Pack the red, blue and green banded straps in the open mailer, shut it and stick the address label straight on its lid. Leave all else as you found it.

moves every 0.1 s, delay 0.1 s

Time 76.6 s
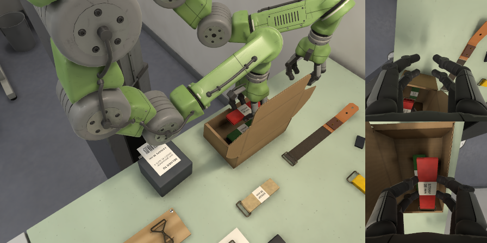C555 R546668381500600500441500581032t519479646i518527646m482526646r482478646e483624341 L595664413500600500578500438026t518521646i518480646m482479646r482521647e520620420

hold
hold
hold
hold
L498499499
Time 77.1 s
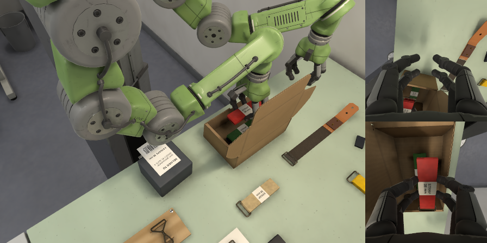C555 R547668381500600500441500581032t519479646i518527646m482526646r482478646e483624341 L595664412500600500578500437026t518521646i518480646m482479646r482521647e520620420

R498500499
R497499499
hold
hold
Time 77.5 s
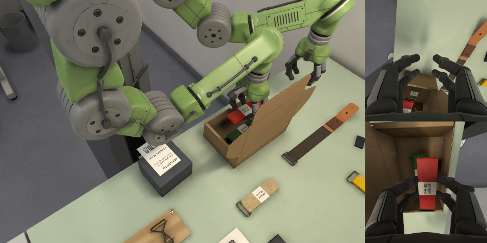C555 R546668381500600500441500581032t519479646i518527646m482526646r482478646e483624341 L595664412500600500578500437026t518521646i518480646m482479646r482521647e520620420

hold
R500504498
R501509497
R502516494
R502521493
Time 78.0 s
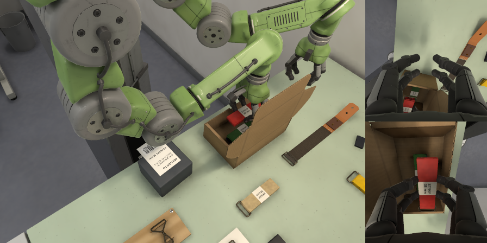C555 R547671380500600500441500580032t519479646i518527646m482526646r482478646e482626340 L595664412500600500578500437026t518521646i518480646m482479646r482521647e520620420

R502525493
R502526494
R501522495
R500516497
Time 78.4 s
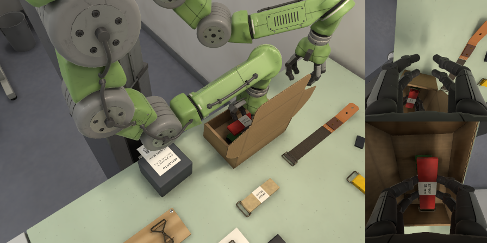C555 R548680377500600500441500581032t519479646i518527646m482526646r482478646e482628339 L595664412500600500578500438026t518521646i518480646m482479646r482521647e520620420

R499510499
R499505499t500513496i500481495m500481495r500518494
Rt500505499i500494499m500493499r500506499
R499500500t500499500i500501500m500501500r500499500
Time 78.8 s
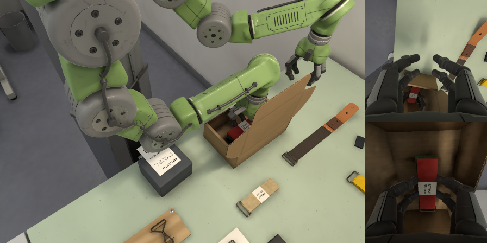C555 R548686377500600500441500581032t519479646i518527646m482527646r482478646e481629339 L595664412500600500578500438026t518521646i518480646m482479646r482521647e520620420

R499500500t500499500i500501500m500501500r500499500
Rt500498500i500501500m500501500r500498500
Rt500498500i500502500m500502500r500498500
Rt500493500i500505500m500505500r500493500
Rt500492500i500507500m500507500r500493500
Ri500504500m500505500r500494500
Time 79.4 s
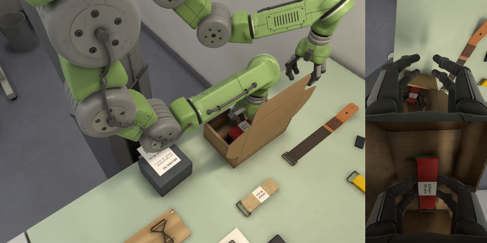C555 R548686377500600500441500581043t519473647i518532646m482531646r482473646e481629339 L595664412500600500578500437026t518521646i518480646m482479646r482521647e520620420

Ri500501500m500501500
Ri500498500m500498500
Ri500497500
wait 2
R499496500
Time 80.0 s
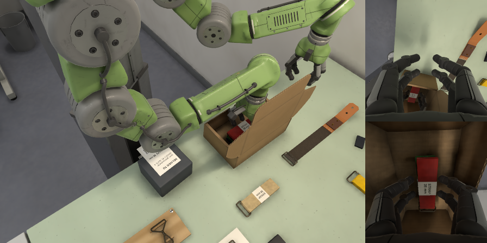C555 R548686377500600500441500581048t519468647i518533646m482533646r482468646e481629339 L595664412500600500578500438026t518521646i518480646m482479646r482521647e520620420

R498492500
R497485501
R496479502
R493472503
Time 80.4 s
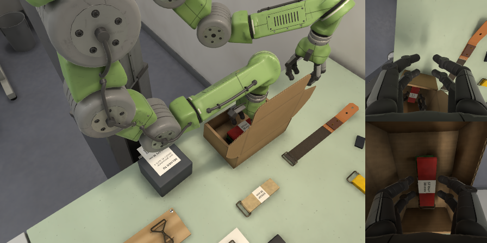C555 R548681377500600500441500581048t519468647i518532646m482533646r482468646e481628339 L595664412500600500578500437026t518521646i518480646m482479646r482521647e520620420

R490468503t500503500i500498500m500498500r500502500
R488469502t500509500i500492500m500492500r500508500
R487473501t500505500i500495500m500495500r500504500
R488480499t500505499i500492499m500492499r500508499
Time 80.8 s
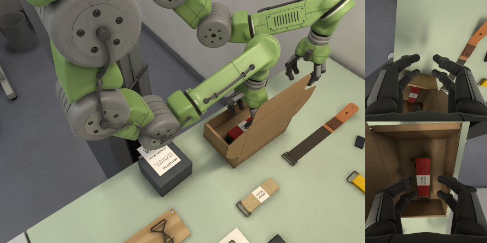C555 R545670378501600500441500581043t519471647i518530646m482531646r482470646e480626339 L595664412500600500578500438026t518521646i518480646m482479646r482521647e520620420

R491487498t500502500i500499500m500499500r500501500
R494494498t500504500i500496500m500496500r500504500
Ri500496501m500496501r500503501
hold
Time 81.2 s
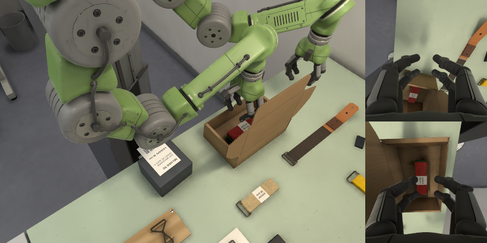C555 R541664378500600500441500580032t519477647i518525646m482525646r482475646e479624338 L595664412500600500578500438026t518521646i518480646m482479646r482521647e520620420

Rt500506498i500493498m500493498r500507498
Rt500501500i500499500m500499500r500501500
B498505496
Rr500498501 B493513488
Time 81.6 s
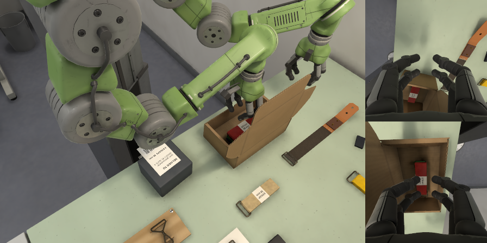C555 R541664378500600500441500581021t519482646i518519646m482519646r482481646e479624338 L595664412500600500578500437026t518521646i518480646m482479646r482521647e520620420

B488523478
R499499504t500499500 L498499504 B484533470
B480541462
B476549456
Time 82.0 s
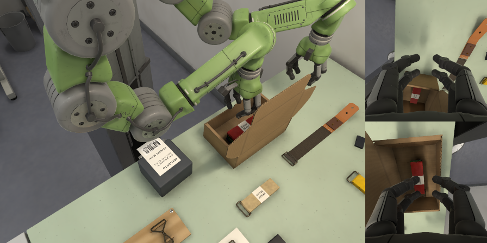C555 R540664382500600501445500584025t519480647i518521647m482521647r482479647e476624347 L595664413501600501574500433026t518521646i518480646m482479646r482521647e521620426

B474554451
B473559447
B472561443
B472562443
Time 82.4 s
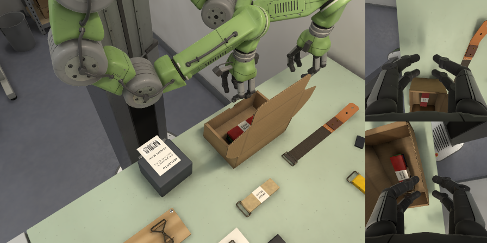C555 R539664398500600500457500591026t519479647i518521647m482521647r482479647e471624371 L598664421501600500564500424026t518521646i518480646m482479646r482521647e527620443

B472561443
B472560445
B474556449
B476551454
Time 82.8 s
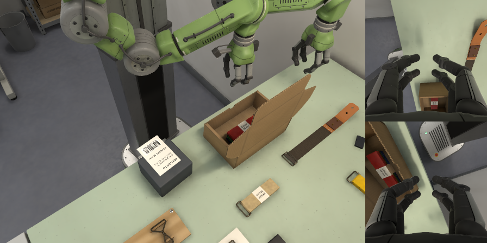C555 R541664414500600500473500596026t519479647i518521647m482521647r482479647e469624399 L603664428500600500551500414026t518521646i518480646m482479646r482521647e536620461

B479544460
B482536466
B487527475
B492517484
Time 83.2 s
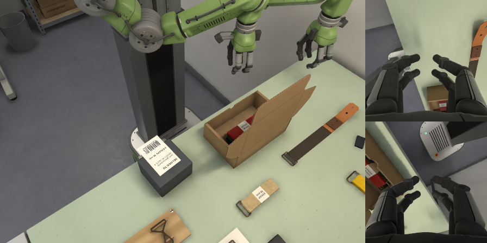C555 R545664428500600500486500599026t519479647i518521647m482521647r482479647e471624423 L608664433500600500539500408026t518521646i518480646m482479646r482521647e546620475

B496507493
hold
hold
hold
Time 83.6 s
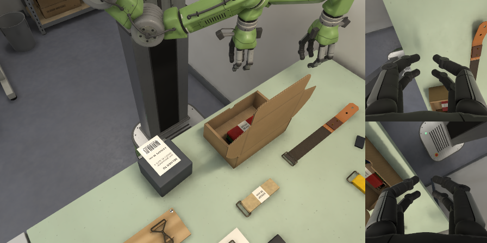C555 R545664429500600500488500599026t519479647i518521647m482521647r482479647e471624425 L609664433500600500537500407026t518521646i518480646m482479646r482521647e547620476

hold
hold
hold
hold
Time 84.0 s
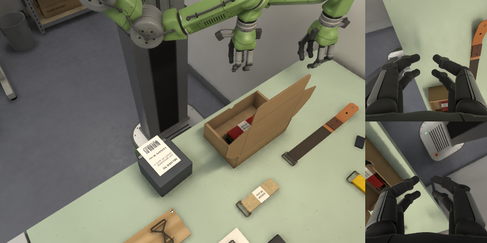C555 R545664429500600500488500599026t519479647i518521647m482521647r482479647e471624425 L608664433500600500538500407026t518521646i518480646m482479646r482521647e547620476

hold
hold
hold
R496499495 L498496495499499501500
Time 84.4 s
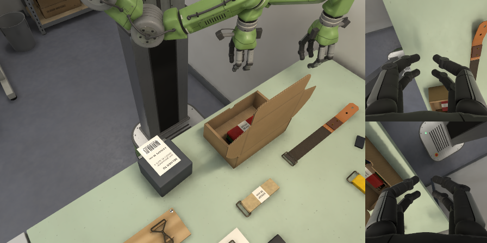C555 R545664429500600500488500599026t519479647i518521647m482521647r482479647e472624425 L609664433500600500537500407026t518521646i518480646m482479646r482521647e547620476

R493499488500499500500 L497493489499498502500
R488500478500498499500 L496490480498496503500
R483501468501497499500 L494488471497494504500
R479501458501497499500 L493484461495493506500
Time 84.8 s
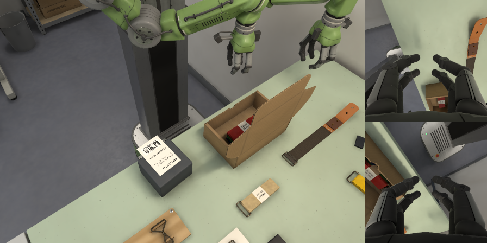C555 R543664424500600500486500599026t519479647i518521647m482521647r482479647e469624424 L608662428498600499540500409026t518521646i518480646m482479646r482521647e549619474

R476502451500497499500 L492481454495492508500e520487478
R474503449500496498500 L492480452495492508500e520484476
R474502450500496498500 L492481454495491508500e518484476
R474502450500496499500 L493483459496492507500e516487478
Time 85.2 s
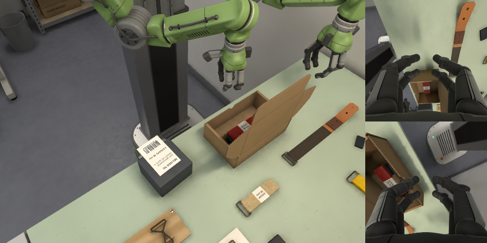C555 R532665402503600502481498598026t519479647i518521647m482521647r482479647e459624424 L604654407487599491552499414026t518521646i518480646m482479646r482521647e559612462

R475502450500496499500 L494485466496494506500
R475502449500496499500 L495489476497495505500
R475502450500496499500 L497492485498497503500
R476502450499496499500 L498496493
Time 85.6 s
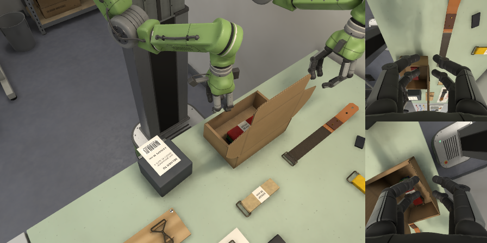C555 R523666383505600504476497597026t519479647i518521647m482521647r482479647e459623423 L602649395480597486558500419026t518521646i518480646m482479646r482521647e563610457

R476502449499496499500
R477500448500496499500
R479497449501495498500
R485492449501493496500
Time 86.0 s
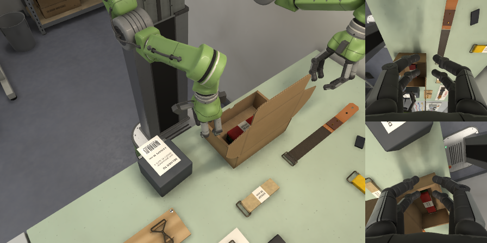C555 R514667362507600505470497595026t519479647i518521647m482521647r482479647e462622418 L602648393480597485559500419026t518521646i518480646m482479646r482521647e563609456

R491486451502490495500
R500478455502488494500
R508471460502486493500
R514468469502487492500
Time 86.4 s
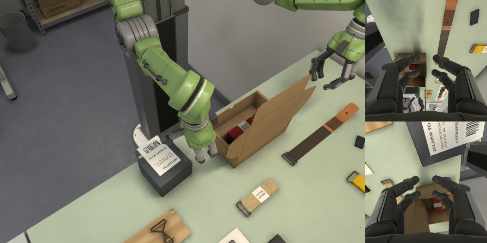C555 R510662342513599510457496590026t519479647i518521647m482521647r482479647e468617403 L602648393480597485559500419026t518521646i518480646m482479646r482521647e563609456

R515470477501488493500
R512477485500491495500
R508484491500495497500
R504491497499498498500
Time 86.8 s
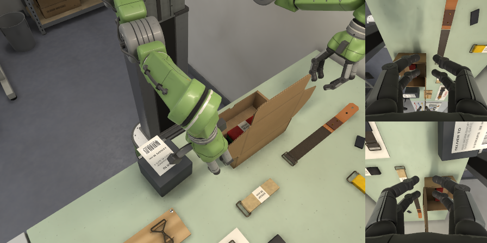C555 R516650331520597516441499581026t519479647i518521647m482521647r482479647e473607389 L602648393480597485559500419026t518521646i518480646m482479646r482521647e563609456

L499499501
R499499501500500500500
R499500501
hold
